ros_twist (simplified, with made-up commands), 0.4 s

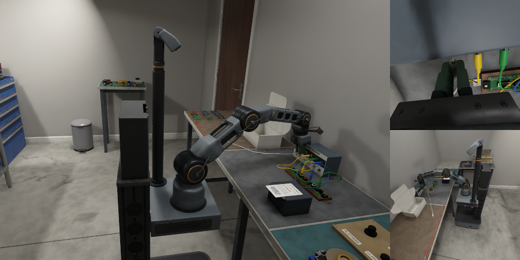R 675 140 80, 23 1 -97, 3 -100 0, 10. Base. Camera -145 -886 598, 22 91 -35, 98 -21 6

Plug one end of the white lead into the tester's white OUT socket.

twist: {linear: {x: 0.029, y: 0.000, z: 0.000}, angular: {x: 0.00, y: 0.00, z: 0.00}}
gripper: {position: 0.000}
cmd_vel: {linear: {x: 0.000, y: 0.000}, angular: {z: 0.000}}
